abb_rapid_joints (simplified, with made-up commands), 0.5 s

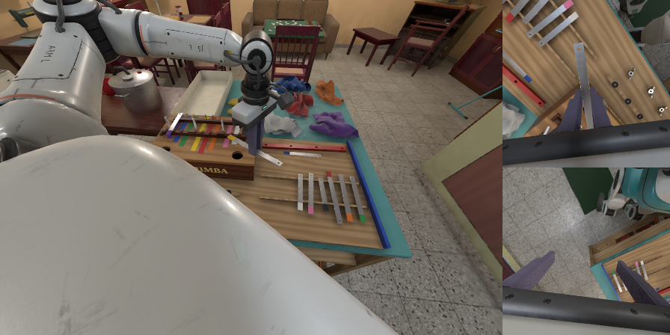R joints 5 136 27 104 -36 103 -150, 303 -319 496, 0 0 -100, 0 100 0, 128. L joints 114 62 -115 114 -81 82 -36, 411 291 207, 0 0 -100, -100 -8 0, 17. Torso joints 379. Base. Head 42 52. Camera 126 51 582, 46 41 -78, 67 -74 0
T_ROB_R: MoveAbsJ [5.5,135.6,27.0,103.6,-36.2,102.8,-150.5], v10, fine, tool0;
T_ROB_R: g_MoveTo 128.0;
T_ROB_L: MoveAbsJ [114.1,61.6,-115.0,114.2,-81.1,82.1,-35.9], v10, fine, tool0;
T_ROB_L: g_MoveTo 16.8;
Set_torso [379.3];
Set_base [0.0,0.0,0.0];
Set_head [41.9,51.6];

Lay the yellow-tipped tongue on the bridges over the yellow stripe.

T_ROB_R: MoveAbsJ [5.5,135.7,27.0,103.7,-36.2,102.8,-150.5], v10, fine, tool0;
T_ROB_L: MoveAbsJ [117.6,73.9,-117.6,109.0,-83.1,86.5,-11.8], v200, fine, tool0;
T_ROB_L: g_MoveTo 0.0;
Set_head [41.8,51.6];
